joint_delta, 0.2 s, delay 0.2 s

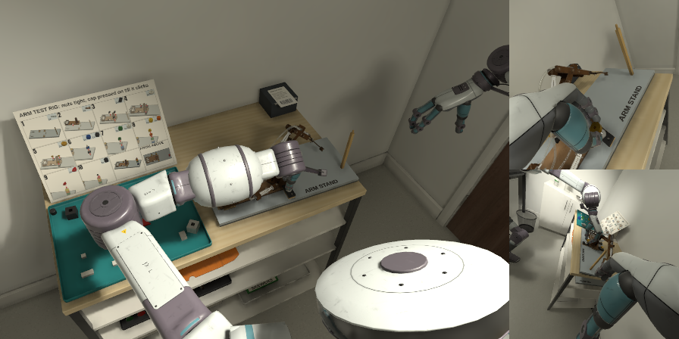R joints -22 127 52 65 149 -82 -83, 805 -449 222, 0 1 -100, 9 100 1, 119, tips 21 -14 152, 30 130 154, 6 130 155. L joints 122 39 -86 116 54 -76 68, 739 18 78, 1 -1 -100, -98 21 -1, 17, tips 21 -38 153, 33 -77 155, 9 -73 154. Torso joints 292. Base. Camera -36 240 1015, 66 -9 -75, -10 -99 4

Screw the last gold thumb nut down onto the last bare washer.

Rt500500500i500500500m500500500 L502500502501502498499486t501489498i499508498m500504499 B500500500
